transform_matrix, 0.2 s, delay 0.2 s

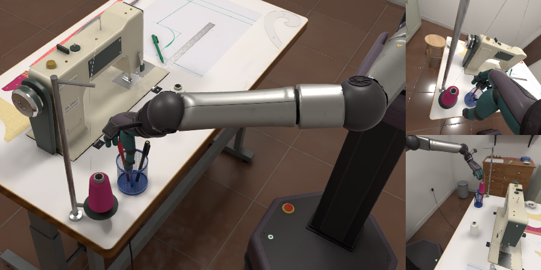R 577 -466 239, 16 -7 -98, -44 -90 0, 65, tips 15 7 124, 21 87 126, 4 87 126, -13 87 121, -27 89 109. Camera 1183 33 1129, -62 -31 -72, -52 85 8
matrix: 0.885 -0.437 0.159 0.577 -0.431 -0.899 -0.075 -0.466 0.176 -0.002 -0.984 0.239; gripper: 0.065; thumb: 0.015 0.007 0.124; index: 0.021 0.087 0.126; middle: 0.004 0.087 0.126; ring: -0.013 0.087 0.121; little: -0.027 0.089 0.109

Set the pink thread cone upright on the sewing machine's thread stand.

matrix: 0.885 -0.439 0.154 0.558 -0.433 -0.898 -0.073 -0.449 0.170 -0.002 -0.985 0.256; thumb: 0.014 0.006 0.124; index: 0.021 0.088 0.126; ring: -0.012 0.087 0.122; little: -0.027 0.089 0.110
